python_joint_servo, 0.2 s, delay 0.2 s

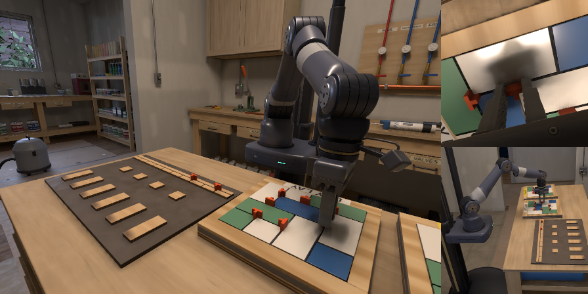R joints -35 59 52 0 69 124, 552 345 54, 0 0 -100, 100 2 0, 21. Torso joints 514. Base. Camera 968 419 290, -75 -61 -27, -63 77 2
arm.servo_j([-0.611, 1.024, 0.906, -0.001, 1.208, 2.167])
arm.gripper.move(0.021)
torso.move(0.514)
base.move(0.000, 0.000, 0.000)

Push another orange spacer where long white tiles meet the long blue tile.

arm.servo_j([-0.611, 1.032, 0.908, -0.001, 1.199, 2.167])
arm.gripper.move(0.000)
